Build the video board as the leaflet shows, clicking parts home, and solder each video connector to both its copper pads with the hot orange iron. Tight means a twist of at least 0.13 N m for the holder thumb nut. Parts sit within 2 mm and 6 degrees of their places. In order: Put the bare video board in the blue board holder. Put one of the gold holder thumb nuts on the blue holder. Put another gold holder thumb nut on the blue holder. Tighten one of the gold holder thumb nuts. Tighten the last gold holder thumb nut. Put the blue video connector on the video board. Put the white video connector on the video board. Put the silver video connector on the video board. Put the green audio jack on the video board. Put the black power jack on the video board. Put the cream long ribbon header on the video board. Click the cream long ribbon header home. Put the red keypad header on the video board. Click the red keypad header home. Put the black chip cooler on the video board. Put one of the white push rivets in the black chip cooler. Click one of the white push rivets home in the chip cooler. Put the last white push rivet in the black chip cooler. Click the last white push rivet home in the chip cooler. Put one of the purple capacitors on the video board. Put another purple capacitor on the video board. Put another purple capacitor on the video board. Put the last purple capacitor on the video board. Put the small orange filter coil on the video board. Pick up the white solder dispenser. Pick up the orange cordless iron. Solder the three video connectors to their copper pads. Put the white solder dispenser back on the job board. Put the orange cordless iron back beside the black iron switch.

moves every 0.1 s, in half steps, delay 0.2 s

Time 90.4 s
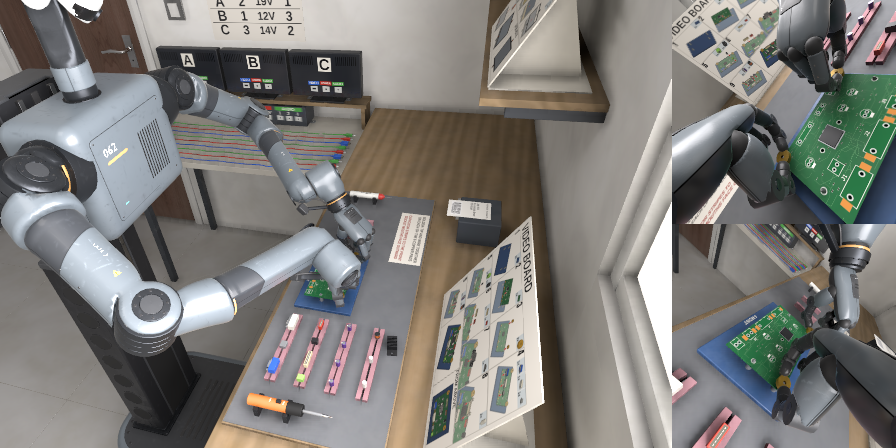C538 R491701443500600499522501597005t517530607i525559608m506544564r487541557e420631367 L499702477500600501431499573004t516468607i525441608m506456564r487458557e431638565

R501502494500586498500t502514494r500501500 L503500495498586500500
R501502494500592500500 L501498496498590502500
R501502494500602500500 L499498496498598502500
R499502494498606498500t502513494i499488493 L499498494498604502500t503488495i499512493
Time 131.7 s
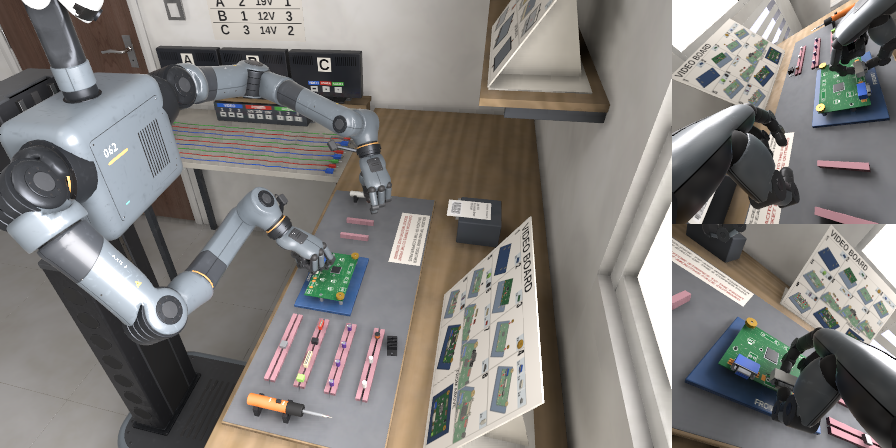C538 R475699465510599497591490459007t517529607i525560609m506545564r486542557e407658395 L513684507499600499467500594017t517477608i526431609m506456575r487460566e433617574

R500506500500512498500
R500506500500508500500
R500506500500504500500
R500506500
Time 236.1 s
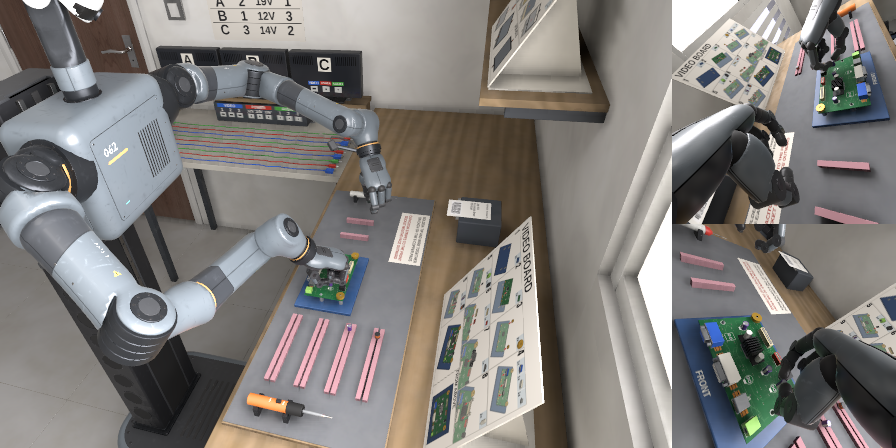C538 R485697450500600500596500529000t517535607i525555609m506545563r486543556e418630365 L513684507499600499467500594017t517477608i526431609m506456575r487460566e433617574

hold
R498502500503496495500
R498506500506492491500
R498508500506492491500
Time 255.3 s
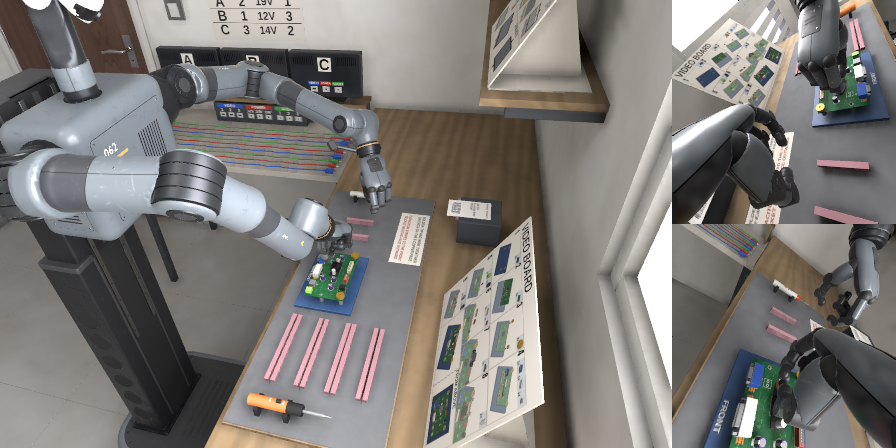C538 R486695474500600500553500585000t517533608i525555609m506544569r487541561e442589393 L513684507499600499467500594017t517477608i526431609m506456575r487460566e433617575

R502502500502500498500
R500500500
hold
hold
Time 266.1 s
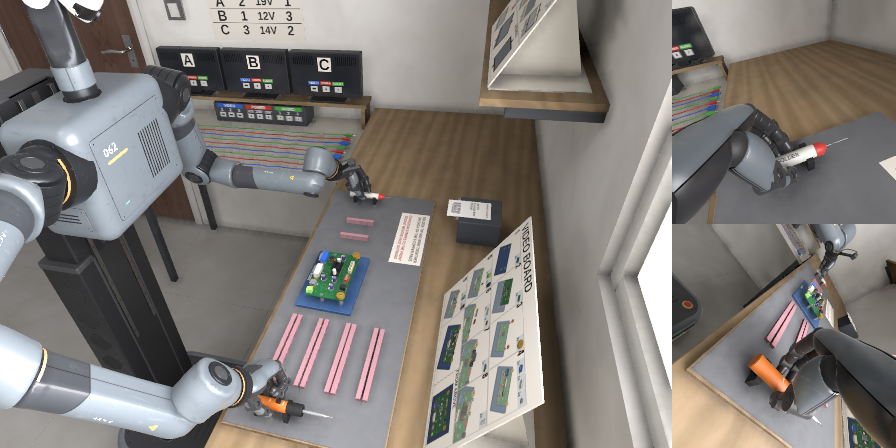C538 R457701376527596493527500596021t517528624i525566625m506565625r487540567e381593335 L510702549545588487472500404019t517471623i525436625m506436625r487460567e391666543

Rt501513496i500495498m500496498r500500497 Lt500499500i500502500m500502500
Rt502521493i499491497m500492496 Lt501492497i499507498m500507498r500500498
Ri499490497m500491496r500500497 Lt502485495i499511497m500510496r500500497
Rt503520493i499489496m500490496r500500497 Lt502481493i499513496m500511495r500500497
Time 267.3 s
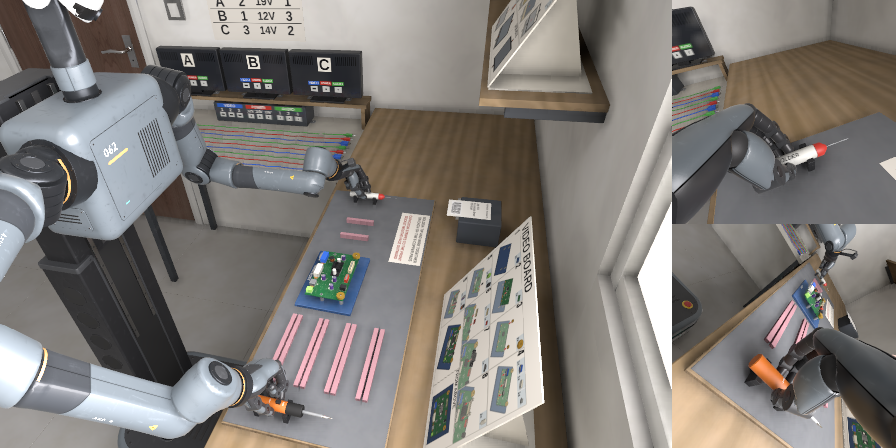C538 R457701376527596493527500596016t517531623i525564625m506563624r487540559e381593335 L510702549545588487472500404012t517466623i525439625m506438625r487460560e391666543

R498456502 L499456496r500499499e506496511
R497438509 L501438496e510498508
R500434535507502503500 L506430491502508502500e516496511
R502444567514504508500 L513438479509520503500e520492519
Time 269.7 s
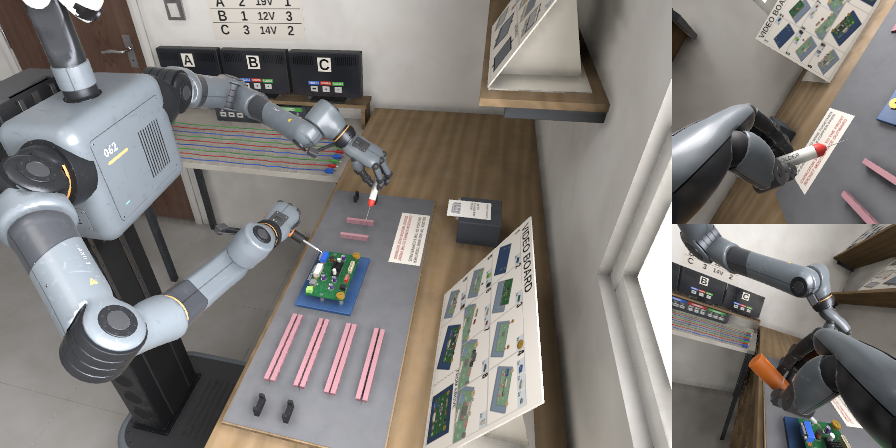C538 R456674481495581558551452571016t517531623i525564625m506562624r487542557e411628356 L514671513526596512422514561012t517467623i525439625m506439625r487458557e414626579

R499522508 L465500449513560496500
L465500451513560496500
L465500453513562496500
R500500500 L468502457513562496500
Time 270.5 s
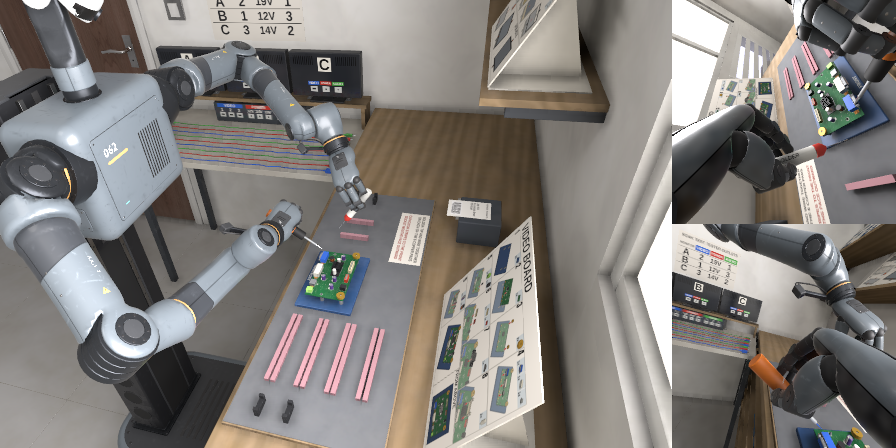C538 R456678487495579562554450568015t517531623i525564625m506562624r487542557e410636361 L501671494541591501498500600012t517467623i525439625m506439625r487458557e425606581

L496520491
L497510496
hold
hold
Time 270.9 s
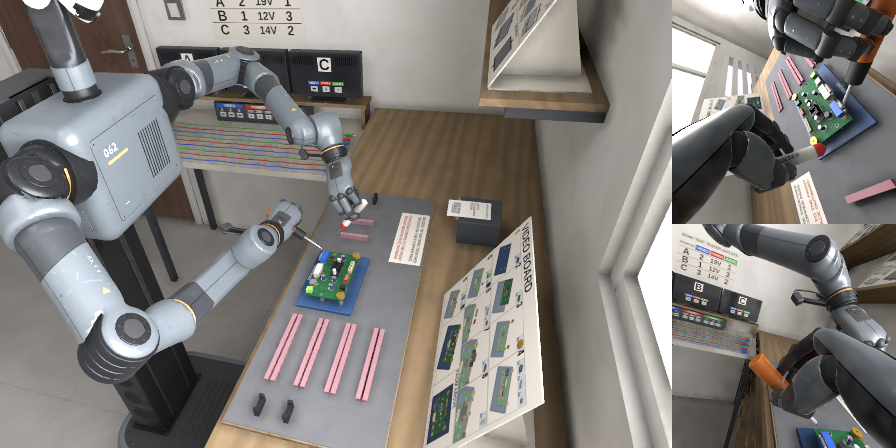C538 R456678487495579562554450568015t517531623i525564625m506562624r487542557e410636361 L499676490542591499509497600012t517467623i525439625m506439625r487458557e427609580

R498514500501500496500 L497512494498500498500
R498526500501500494500t501520493r500501500 L493526483497502496500
R504522501 L486520458
R513510502 L485504438
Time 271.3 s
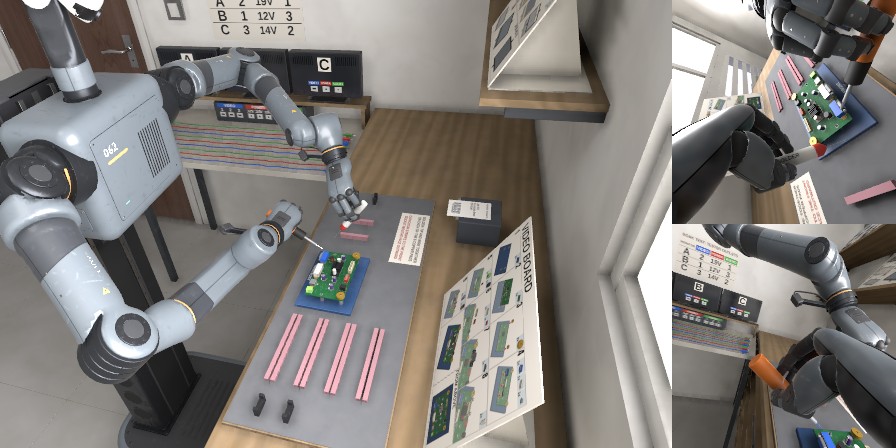C538 R456680487496578562553449568015t517531623i525564625m506562624r487542557e409638362 L498677490542591498509498600012t517467623i525439625m506439625r487458557e427610579

R511508502 L490500453
R504510501 L496502480
R498508500 Lt502483494m500511494r500499499
hold
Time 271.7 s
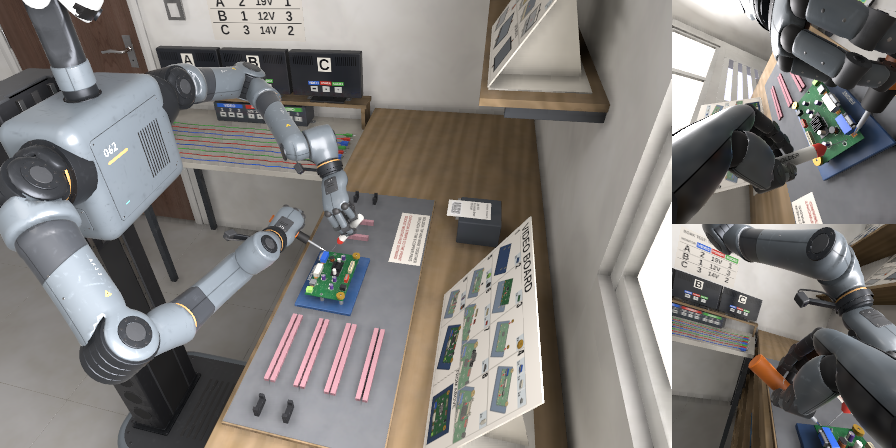C538 R458683488497578562552448568015t516531623i525563625m506563624r486543557e409640364 L496680480543590497510498599012t517467623i525439625m506439625r487458557e429620576

hold
hold
R500494500500502500500 L500500500501500504500
R498490500 L498500502501502508500
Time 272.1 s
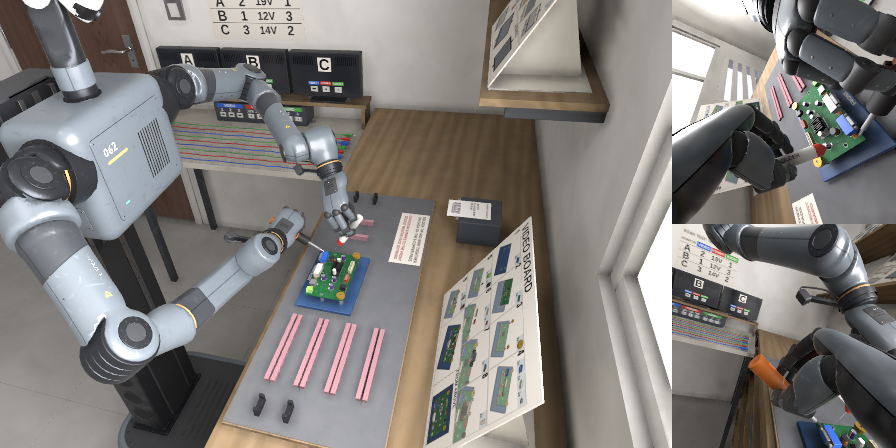C538 R457684488497578562552448568015t516531623i525563625m506563624r486543557e408641364 L496680480543590497510498599012t517467623i525439625m506439624r486457556e429620576

R500490500
R502494498t503520493
R502500498
R502506498
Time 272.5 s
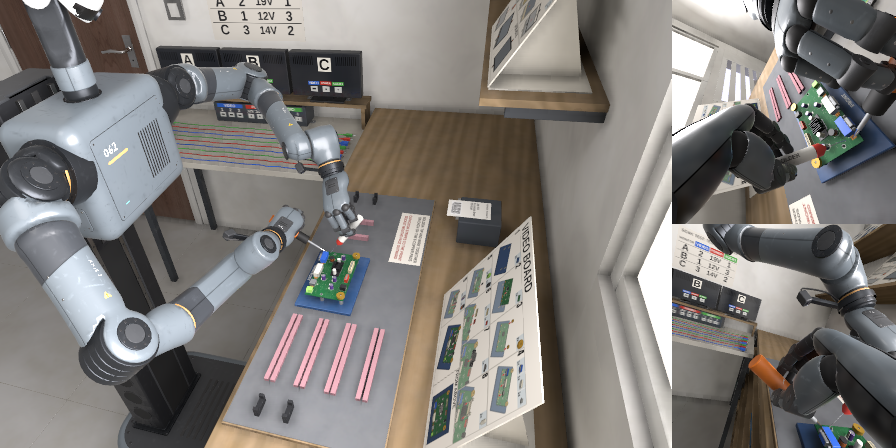C538 R457683488498578562553448567015t516531623i525563625m506563624r486543557e408640364 L496680480540592497511498599012t517467623i525439625m506440624r486457556e430619575

R500506500 L496502501
R498506500 L494506501
L494508501
L496506501
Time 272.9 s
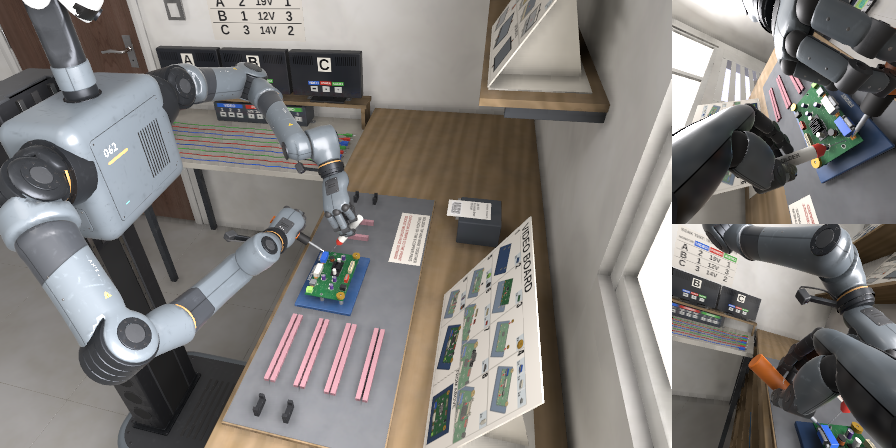C538 R458684487498578562553448567015t516531623i525563625m506562624r486543557e408641364 L495680480540592497511498599012t517467623i525439625m506440624r486457556e430619576

hold
hold
hold
R496496501 L504494499
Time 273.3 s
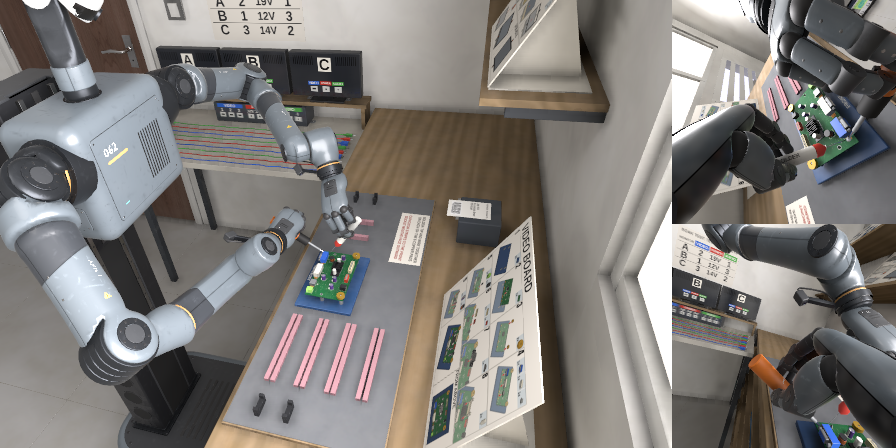C538 R458684487498578562553448567015t516531623i525563625m506562624r486543557e408641364 L495682480540592497511498599012t517467623i525439625m506440624r486457556e429620576

R492492501 L508486497
R492486501 L508482497
R496480501 L506484499
R498474498 L502484498
R499474492 L499486492
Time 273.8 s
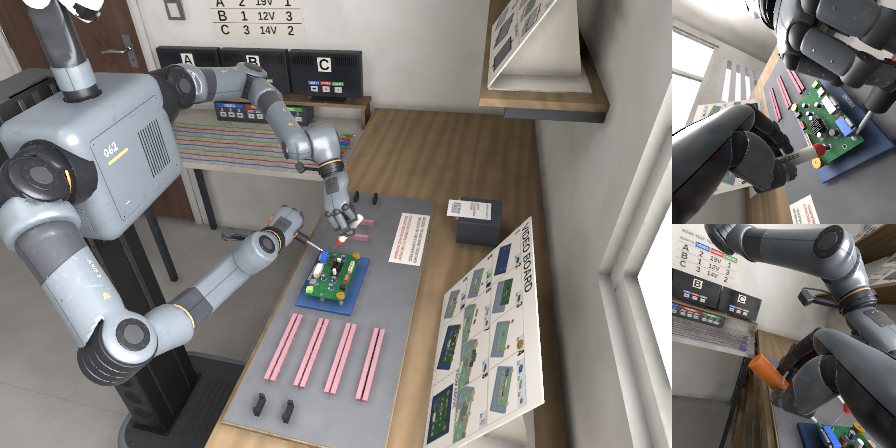C538 R457682488498578562553448567015t516531623i525563625m506562624r486543557e408641363 L496679480540592497511498599012t517467623i525439625m506440624r486457556e430619575

R498484478 L492490479
R496494464 L488494466
R495500460 L487498460500498500500
R495504462 L487500462
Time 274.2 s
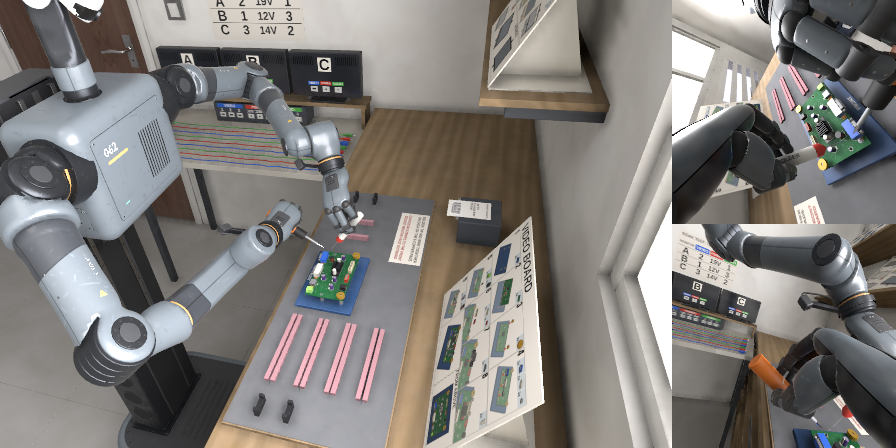C538 R456678486498579562553448567015t516531623i525563625m506562624r486543557e408637360 L496677478540592497511498599012t517467623i525439625m506440624r486457556e431619575

R496510478 L492506477
R497516492 L497512492
R498520500 L500514500t501482494m500510496
R500520502 L500512502
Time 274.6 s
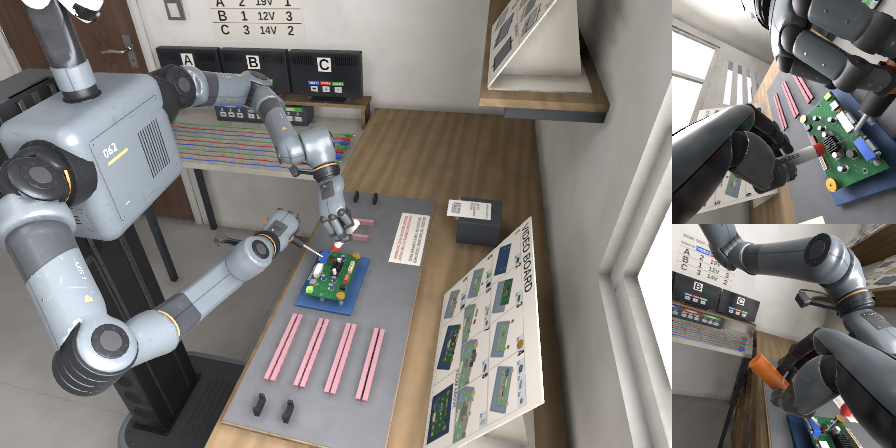C538 R455679478498578562553448567015t516531623i525563625m506562624r486543557e404635356 L493677470540592498510498599012t517467623i525439625m506440624r486457556e434624571

R500518500 L498508500
R500514498 L498506500
L500502498
hold
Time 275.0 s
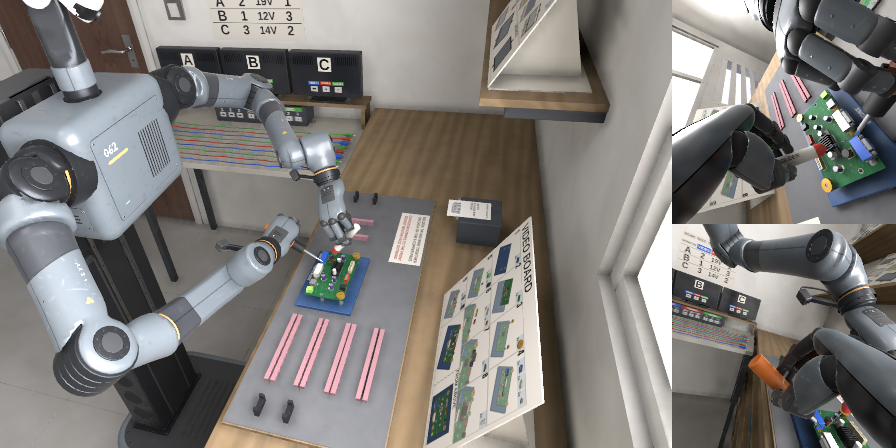C538 R455683478498578562553448567015t516531623i525563625m506562624r486543557e403637357 L493679471540592498510498599012t517467623i525439625m506439624r486457556e433626571

hold
hold
L496504501502502502500
R498500500t503519494i499488496 L494506499
L494506499502502502500
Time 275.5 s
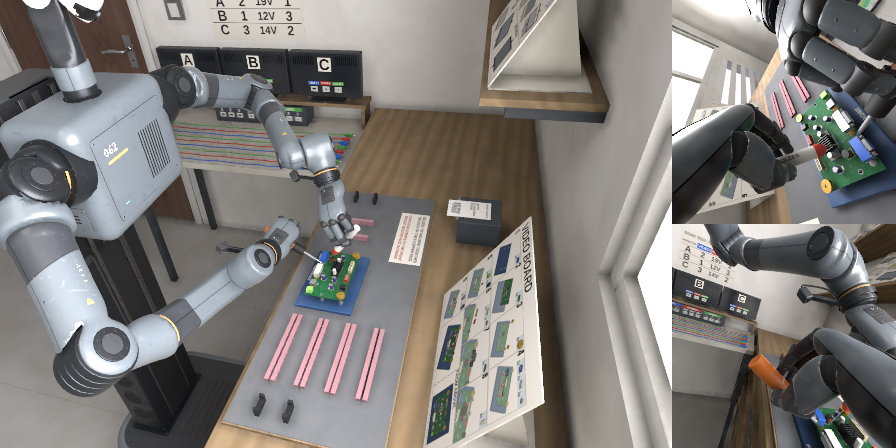C538 R455684478498578562553448567015t516531623i525563625m506562624r486543557e403638357 L493680470540592498510498599012t517467623i525439625m506439624r486457556e433626571

L494506501
hold
hold
L500500500
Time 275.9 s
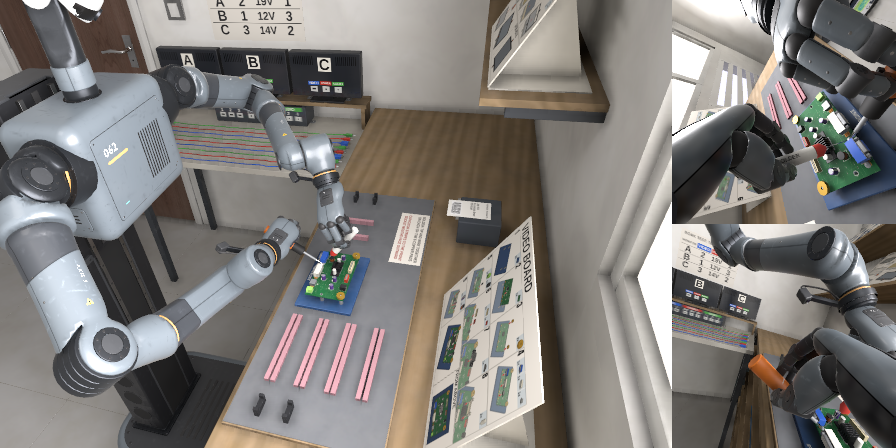C538 R455684478498578562553448567016t517531623i525563625m506562624r486543557e403638357 L492681470539592498512497599012t517467623i525439625m506439624r486457556e434626570

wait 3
R494496501 L504492499
R490494502 L508486497
R494492499 L508488497
R497490496 L503496495
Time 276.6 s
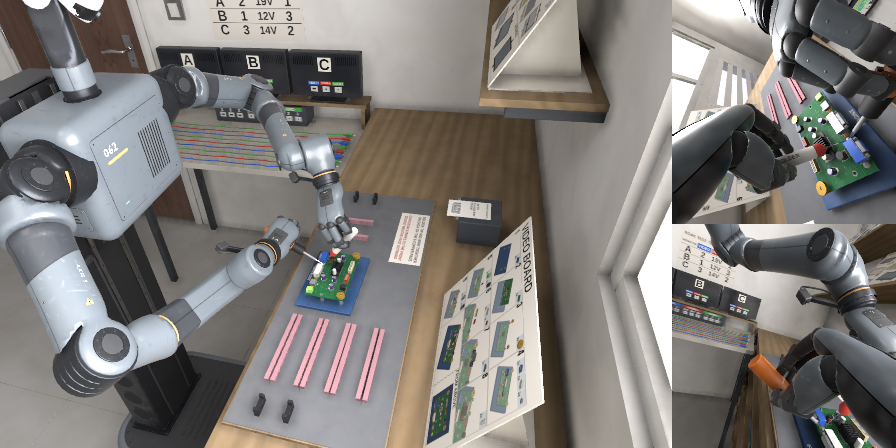C538 R455684478498578562553448567016t517531623i525563625m506562624r486543557e403638357 L492681470539592498512497599012t517467623i525439625m506439624r486457556e434626570

R501494492 L499498492
R504500487 L494500491
R504506489 L495500493
R501512496 L497502496
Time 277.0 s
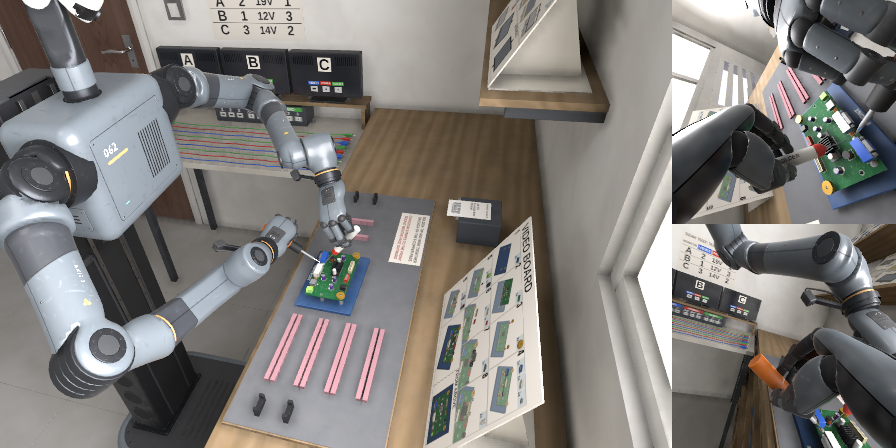C538 R454682478498578562553448567016t517531623i525563625m506562624r486543557e402637356 L493680470539592499512497599012t517467623i525439625m506439624r486457556e435626570

hold
hold
hold
L496504501
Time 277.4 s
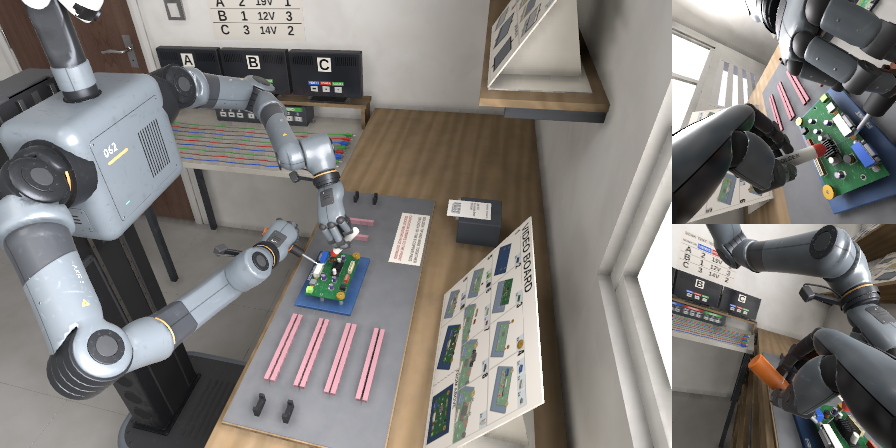C538 R454684476498578562553448567016t517531623i525563625m506562624r486543557e402637356 L492680468539592499512497599012t517467623i525439625m506439624r486457556e435627569

L494508501
L494508501
L494506501
hold
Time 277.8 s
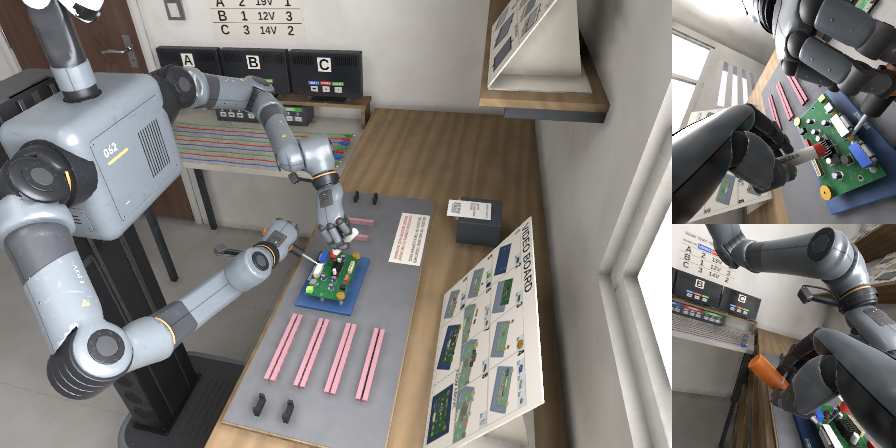C538 R454684476498578562553448567016t517531623i525563625m506562624r486543557e402637356 L492681468539592499512497599012t517467623i525439625m506439624r486457556e434627569

hold
hold
R494498503 L504492499
R491494504 L510486498
R492484501 L510484498
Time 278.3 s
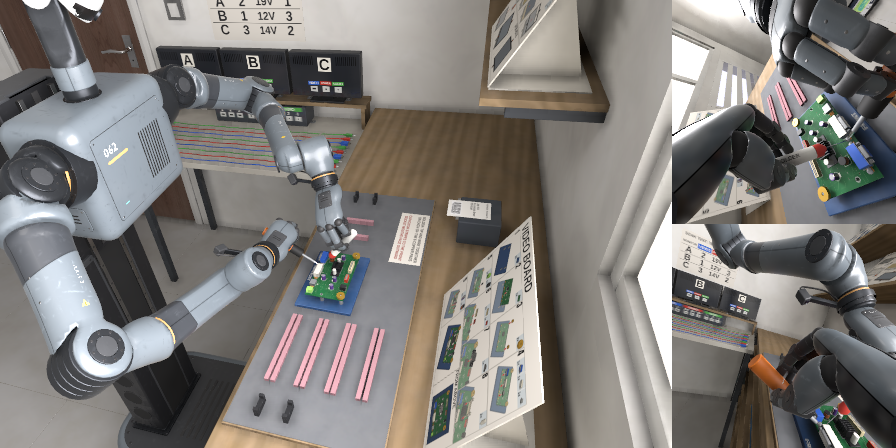C538 R454684476498578562553448567016t517531623i525563625m506562624r486543557e402637356 L491682469539592499512497599012t517467623i525439625m506439624r486457556e434627570

R496478499 L506484497
R499476496 L501482496
R499476492 L496484491
R496482476 L490490477
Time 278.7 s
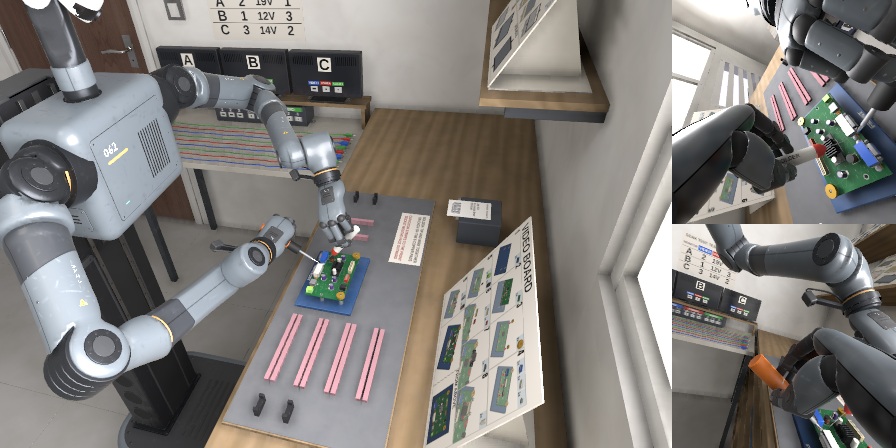C538 R453681477498578562553448567016t517531623i525563625m506562624r486543557e401636355 L493679468539592499512497599012t517467623i525439625m506439624r486457556e435626569

R493492463 L485496462
R492500455 L484498454500498498500
R491504459 L484502458
R493512475 L490506475
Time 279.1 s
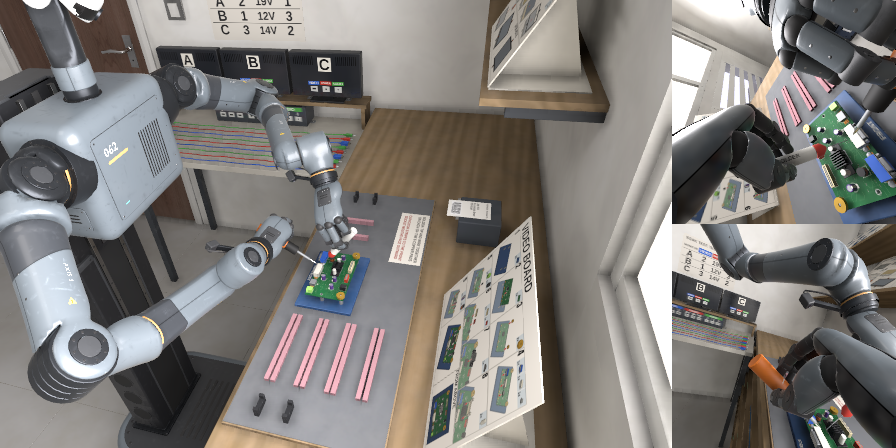C538 R452678471498578562553448567016t517531623i525563625m506562624r486543557e400631351 L491676462539592499512497599012t517467623i525439625m506439624r486457556e437628567

R499516492 L496510491
R500520500500498500500 L500512500
R500520502 L500512502
R500518500 L500510502
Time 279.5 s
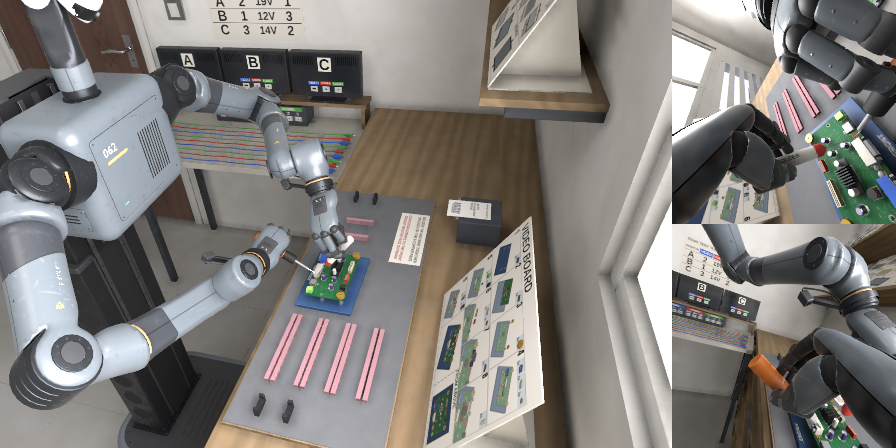C538 R451680466498578562553448567016t517531623i525563625m506562624r486543557e396630348 L489678457539592499511496599012t517467623i525439625m506439624r486457556e439632563

R500514498 L498506500
R498506498 L498502498
hold
R500500500
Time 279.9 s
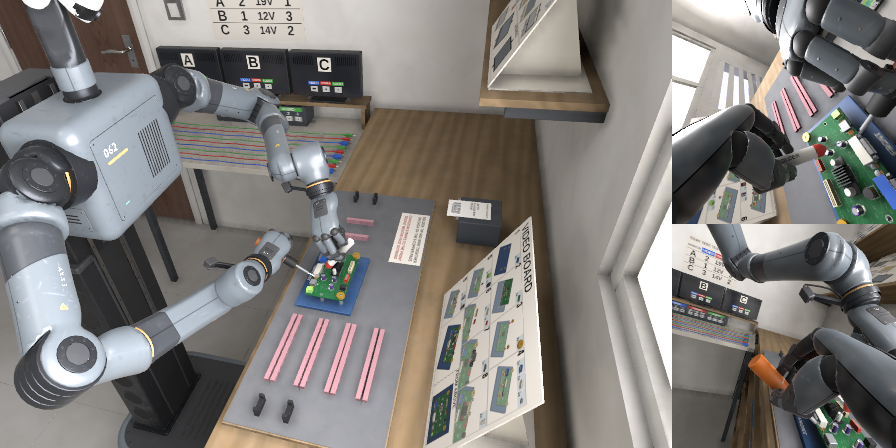C538 R451684466497578562552448568016t517531623i525563625m506562624r486543557e396632349 L489680458539592499511497599012t517467623i525439625m506439624r486457556e438633563

hold
L500500500
R498494500 L500502500498500500500
R498490500500502500500 L498502500498498498500
R502492500
R504496497
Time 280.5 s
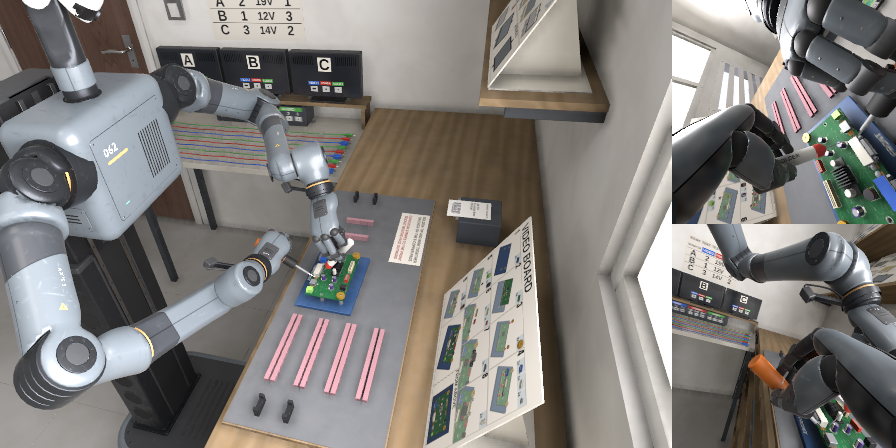C538 R451684466497578562552448568016t517531623i525563625m506562624r486543557e396632349 L489680458539592499511497599012t517467623i525439625m506439624r486457556e438633563

R504500497
R502504498
R500506500 L498504502
R500506500 L496506503
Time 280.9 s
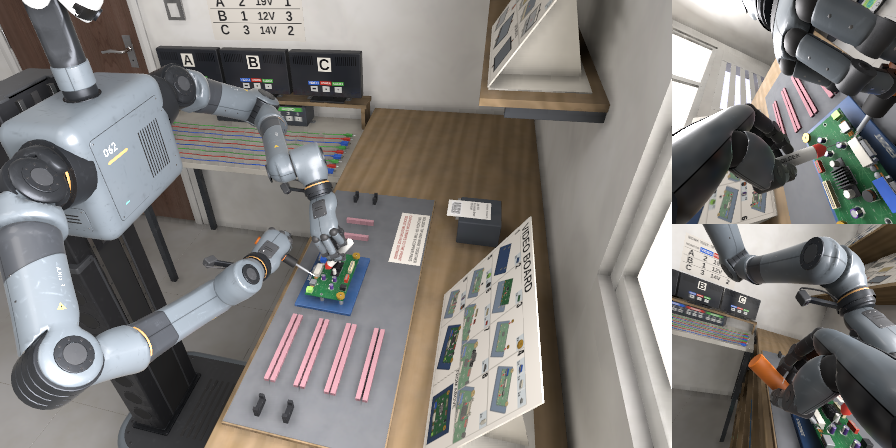C538 R451683466498578562553448567016t517531623i525563625m506562624r486543557e396631349 L489680458540592498510498599012t517467623i525439625m506439624r486457556e437634563

L494506501
L494506501
R498500500
hold
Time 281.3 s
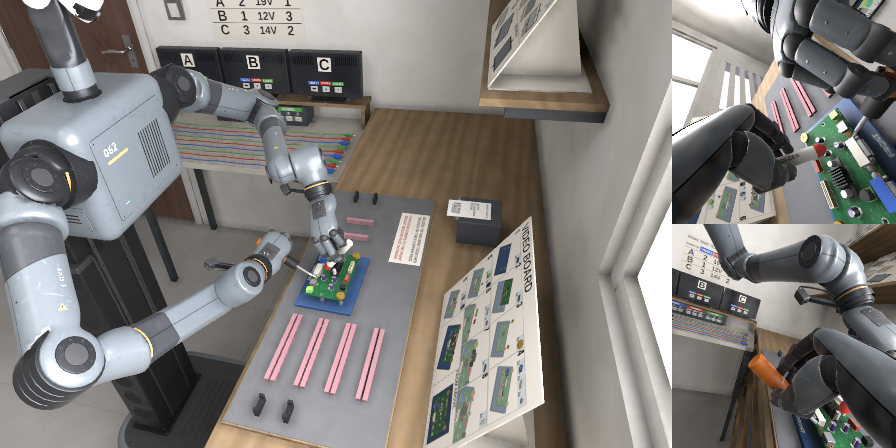C538 R452684466498578562553448567016t517531623i525563625m506562624r486543557e395632349 L488681458540592498510498599012t517467623i525439625m506439624r486457556e437634563

hold
hold
R496498501 L506492499
R492494501 L509486496
R492490501 L508488497
